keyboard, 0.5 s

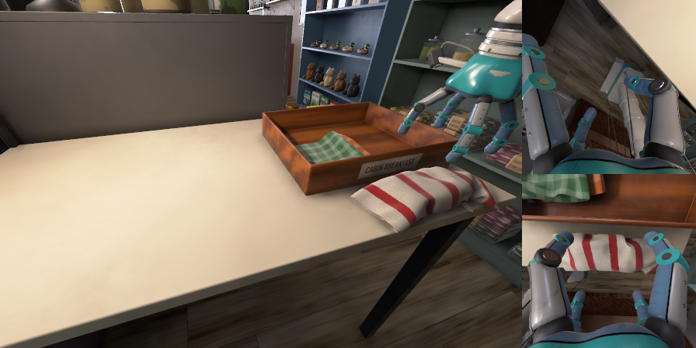R 324 157 331, -4 100 8, 90 7 -44, 116, tips 0 -65 123, 65 0 123, 0 64 124, -64 0 123. L -440 129 -67, 1 100 1, -22 -1 98, 58, tips 0 35 123, 97 0 108, 0 -36 123, -96 0 108. Base. Head -31 35. Camera 289, 0 58 81, 100 0 0

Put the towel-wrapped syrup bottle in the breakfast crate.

R> d5 f7 s11 e2 l1
